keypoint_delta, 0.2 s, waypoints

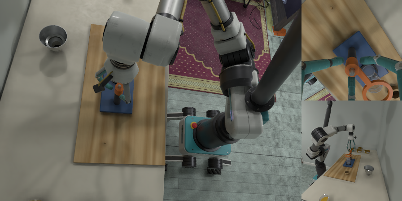R 28 652 256, 2 100 3, -37 -2 93, 37, tips 0 -25 199, 21 13 199, -22 12 200. Camera 817, 18 93 32, 98 -19 0

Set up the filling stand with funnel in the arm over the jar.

R500488501503500493498500506t500494500i505503500m495503499
